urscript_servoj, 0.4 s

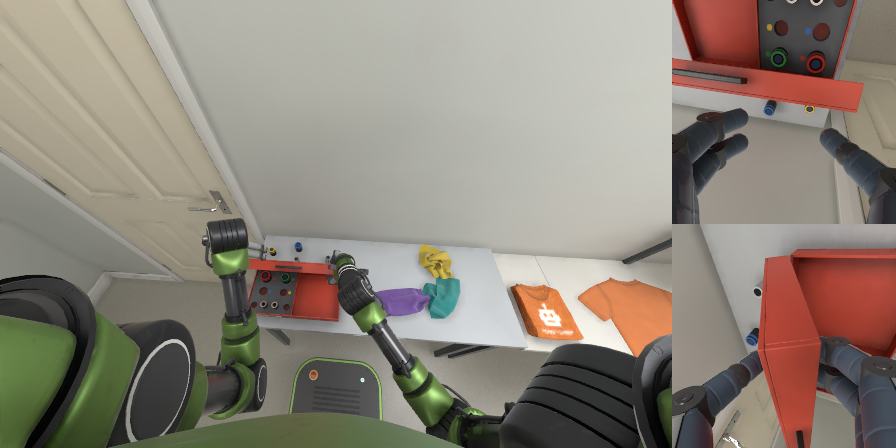R joints -41 -13 119 -32 -45 -126, 449 49 203, 38 35 -86, -91 -1 -41, 28, tips 0 -23 145, 12 22 147, -12 22 147. L joints 10 -4 139 -30 -109 -110, 429 308 301, 31 -15 -94, 2 99 -15, 59, tips 0 39 146, 12 -37 146, -12 -37 146. Torso joints 744. Base. Camera 105 7 941, 59 5 -81, 8 -100 0
servoj([-0.7204, -0.2331, 2.0689, -0.5569, -0.7868, -2.2055]) # right
rq_move(199) # right
set_thumb([0.000, -0.023, 0.145]) # right
set_index([0.012, 0.022, 0.147]) # right
set_middle([-0.012, 0.022, 0.147]) # right
servoj([0.1782, -0.0727, 2.4186, -0.5202, -1.9074, -1.9185]) # left
rq_move(136) # left
set_thumb([0.000, 0.039, 0.146]) # left
set_index([0.012, -0.037, 0.146]) # left
set_middle([-0.012, -0.037, 0.146]) # left
set_torso([0.744])
set_base([0.000, 0.000, 0.0000])

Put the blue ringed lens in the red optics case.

servoj([-0.7750, -0.2845, 2.0665, -0.7223, -0.7244, -2.0629]) # right
rq_move(198) # right
rq_move(134) # left
set_index([0.012, -0.038, 0.147]) # left
set_middle([-0.012, -0.037, 0.147]) # left
set_base([0.000, 0.000, 0.0002])
